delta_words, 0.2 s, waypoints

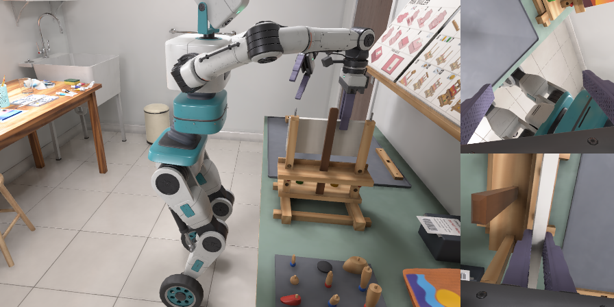R 368 354 956, 0 100 0, 11 0 99, 15. L 289 341 1352, -37 71 -60, -36 -71 -61, 128. Base. Camera 1379, 1 44 90, 100 -3 0

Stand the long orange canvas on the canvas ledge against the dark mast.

R up 3 near 10 tipleft 1 close 6 L right 0
